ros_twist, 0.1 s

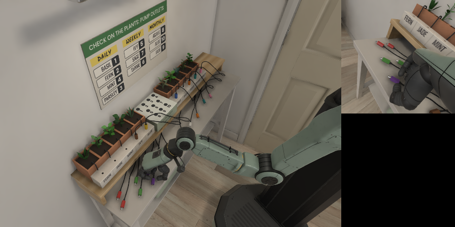R 536 -366 11, 10 12 -99, 79 -62 0, 12, tips 22 34 128, 23 79 131, 8 52 89, -14 48 80. Base. Camera 733 48 884, -39 -57 -72, -83 56 0

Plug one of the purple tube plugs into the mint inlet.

twist: {linear: {x: 0.008, y: -0.006, z: -0.034}, angular: {x: 0.00, y: 0.00, z: 0.00}}
gripper: {position: 0.011}
thumb: {thumb_x: -0.005, thumb_y: 0.016, thumb_z: 0.000}
index: {index_x: 0.003, index_y: -0.019, index_z: 0.001}
middle: {middle_x: 0.000, middle_y: 0.000, middle_z: 0.000}
ring: {ring_x: 0.000, ring_y: 0.000, ring_z: 0.000}
cmd_vel: {linear: {x: 0.000, y: 0.000}, angular: {z: 0.00}}
